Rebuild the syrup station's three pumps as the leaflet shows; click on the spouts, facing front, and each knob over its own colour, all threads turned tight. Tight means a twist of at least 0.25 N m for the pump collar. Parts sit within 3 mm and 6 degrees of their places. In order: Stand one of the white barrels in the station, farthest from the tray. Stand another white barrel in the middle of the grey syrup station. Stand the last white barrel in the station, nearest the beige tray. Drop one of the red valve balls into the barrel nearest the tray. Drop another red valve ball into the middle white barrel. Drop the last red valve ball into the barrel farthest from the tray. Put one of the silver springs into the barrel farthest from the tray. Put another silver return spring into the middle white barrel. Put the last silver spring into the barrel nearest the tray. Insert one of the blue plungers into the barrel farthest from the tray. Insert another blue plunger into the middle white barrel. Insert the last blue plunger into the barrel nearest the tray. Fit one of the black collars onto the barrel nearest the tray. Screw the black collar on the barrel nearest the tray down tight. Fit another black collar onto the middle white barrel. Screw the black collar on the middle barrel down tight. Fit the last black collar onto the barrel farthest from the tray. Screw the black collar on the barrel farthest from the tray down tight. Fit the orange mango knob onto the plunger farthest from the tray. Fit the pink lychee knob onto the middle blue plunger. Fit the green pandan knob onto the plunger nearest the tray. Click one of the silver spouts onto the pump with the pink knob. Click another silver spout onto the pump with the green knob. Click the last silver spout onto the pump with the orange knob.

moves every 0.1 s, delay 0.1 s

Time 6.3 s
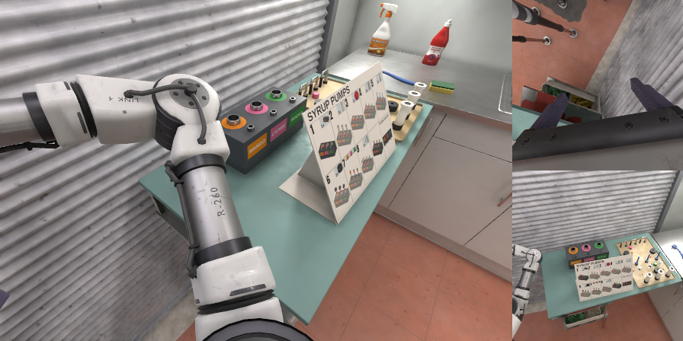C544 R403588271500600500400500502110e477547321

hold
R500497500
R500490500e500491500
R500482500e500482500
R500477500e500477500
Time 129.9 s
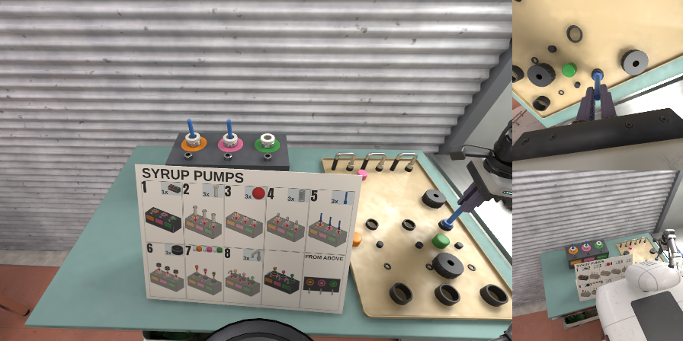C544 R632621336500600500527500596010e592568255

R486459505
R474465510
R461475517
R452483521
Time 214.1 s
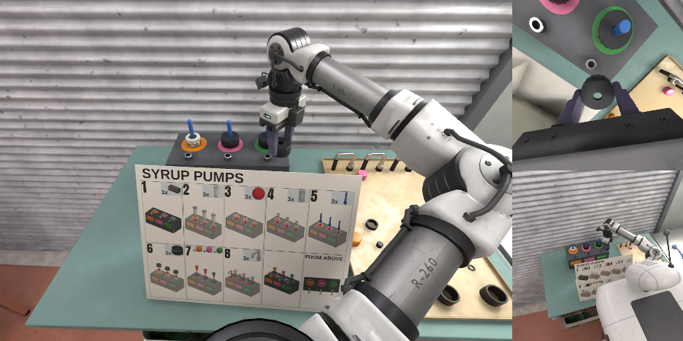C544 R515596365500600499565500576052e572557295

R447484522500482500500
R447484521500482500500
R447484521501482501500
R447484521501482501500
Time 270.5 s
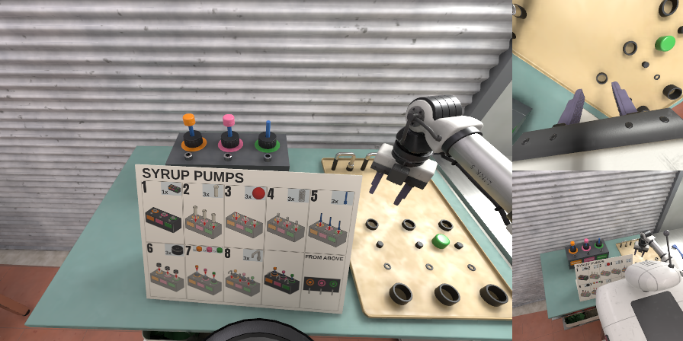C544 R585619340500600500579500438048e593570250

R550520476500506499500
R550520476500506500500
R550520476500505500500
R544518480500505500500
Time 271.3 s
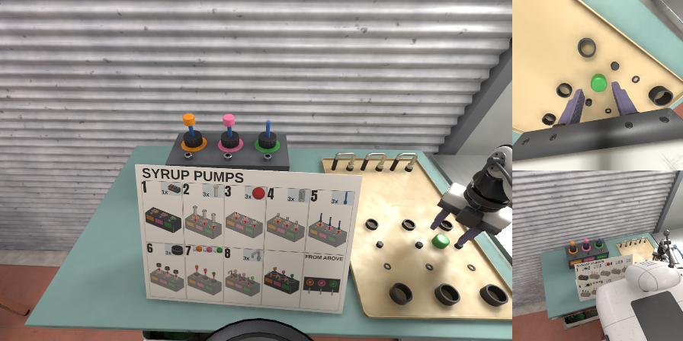C544 R620633324500600500570500428048e593577237

hold
R500508501
R500516501
R499520500
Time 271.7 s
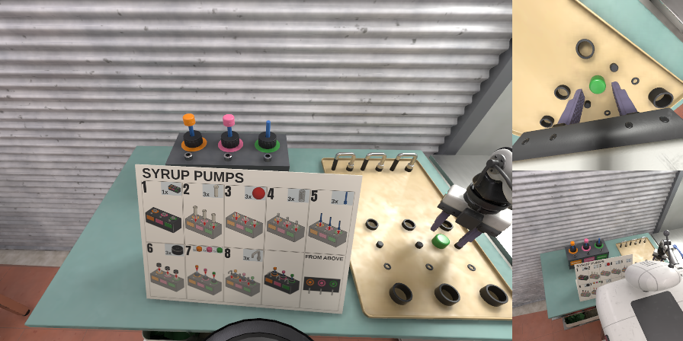C544 R620635324500600500570500429048e594578237

R499517500
R500511500
hold
hold
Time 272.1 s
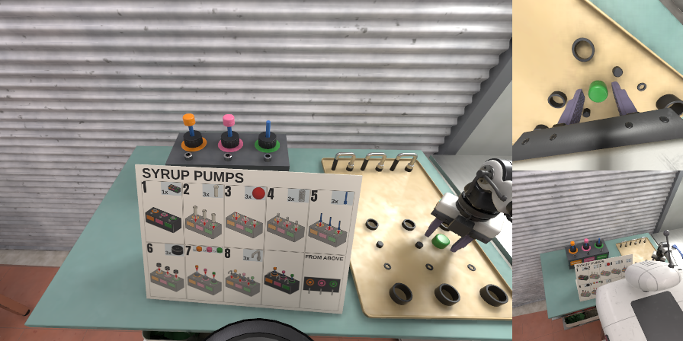C544 R620641324500600500570500429048e594581237

R500500500500500500460
R500500500500500500460
R500501500500500500460
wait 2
R500500500500500500461
hold
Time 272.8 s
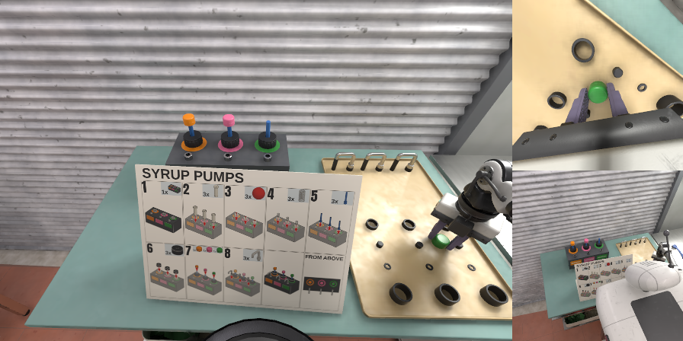C544 R620641324500600500570500429031e594581237

hold
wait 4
R497484501e500496500
R491469504
R478464512
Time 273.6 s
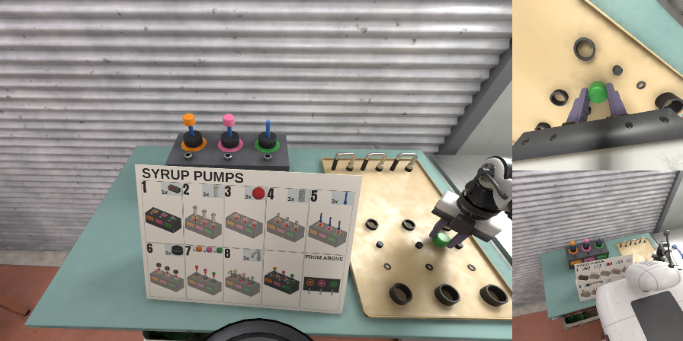C544 R619637324500600500570500428030e593581237

R466470519
R457476524
R454479525
R453480525
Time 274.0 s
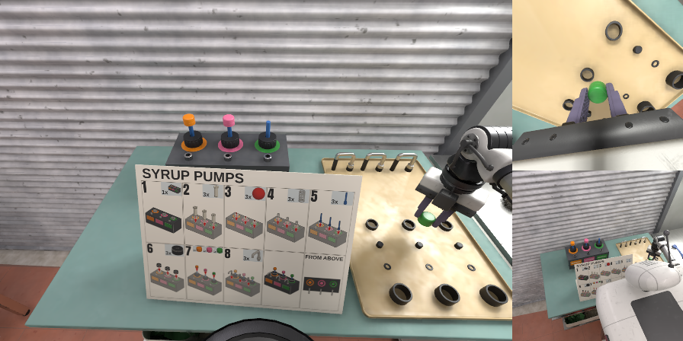C544 R605626332501600500570500428030e593575241

R453480526
R453480527
R453481526
R454481525
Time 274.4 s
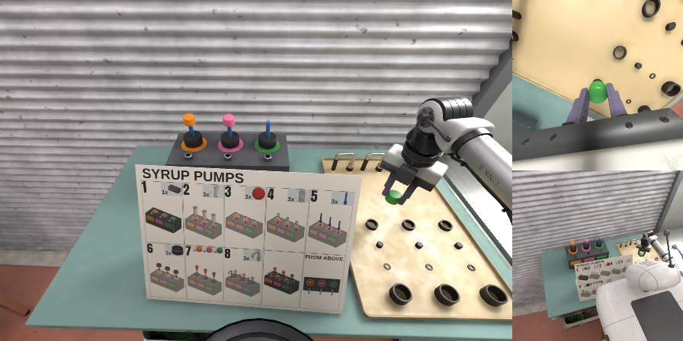C544 R586617343500600500570500428030e592570251

R453480525
R453480526e491492533
R453481526
R453481526
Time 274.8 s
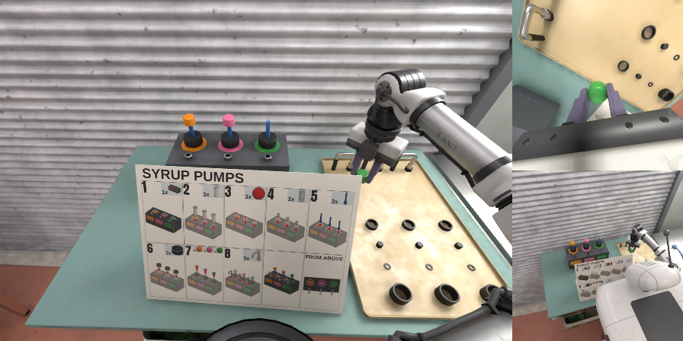C544 R567609353500600500570500428030e589565264

R453480526
R453480526
R454480526
R453480526
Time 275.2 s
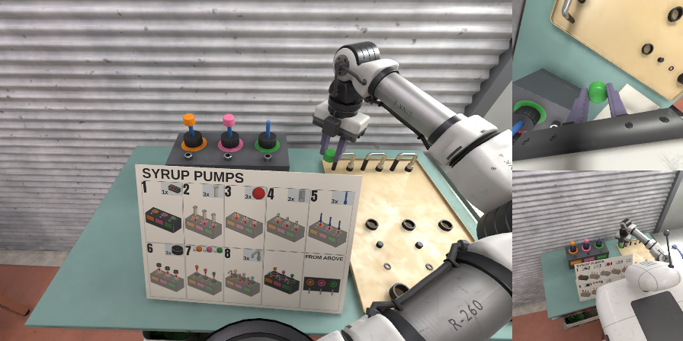C544 R547601363500600500570499428030e583560280

R453480526
R453481525
R453481525
R453480526
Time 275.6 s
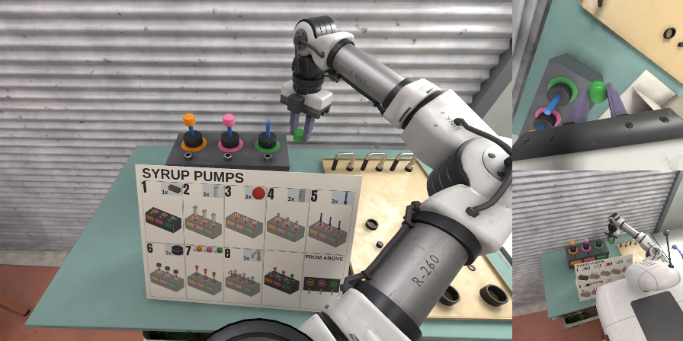C544 R528593374500600499570499428030e572554294

R454481525
R460483522
R469487517
R483492510
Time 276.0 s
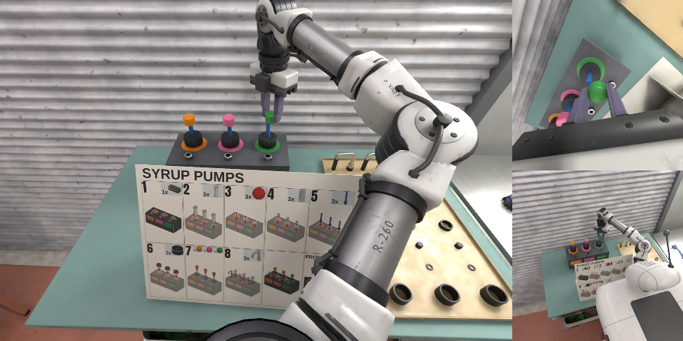C544 R511586384501600499570499428030e557549307

hold
R500500500
hold
hold
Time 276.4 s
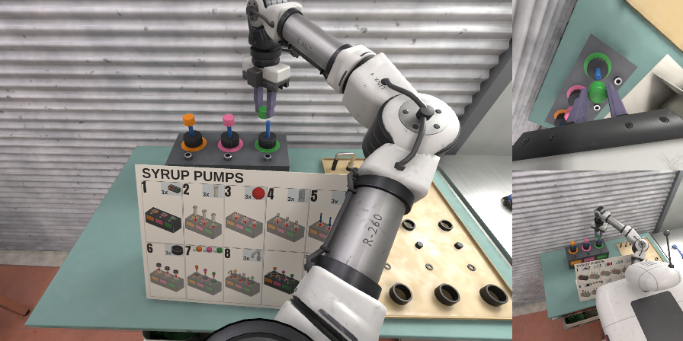C544 R508584385500600500570500428030e553548310

hold
R507506504
R512512507
R510516506
R503514502
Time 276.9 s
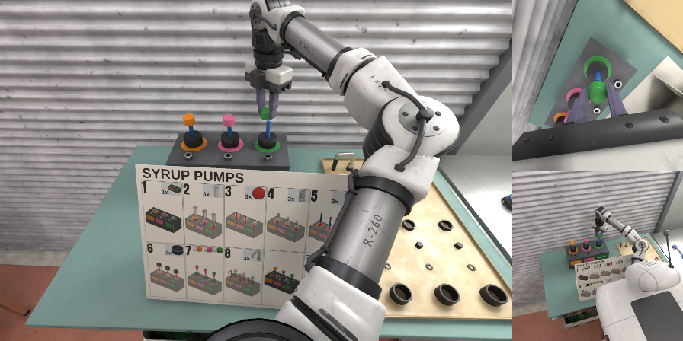C544 R510587387500600500570499428030e553550310

R500509500501500500500
hold
hold
hold
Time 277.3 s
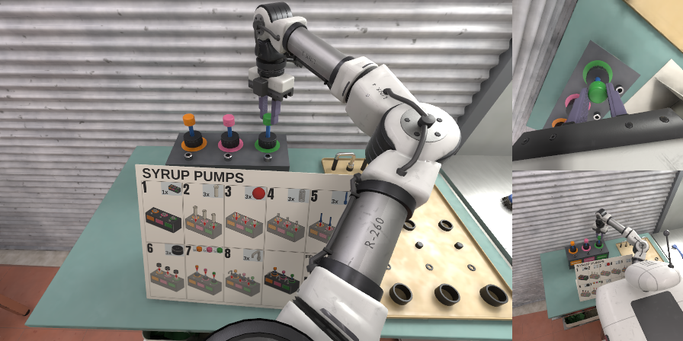C544 R511591387500600500570500428030e555551310

R499504500
R499507500
R500510500
R501511500
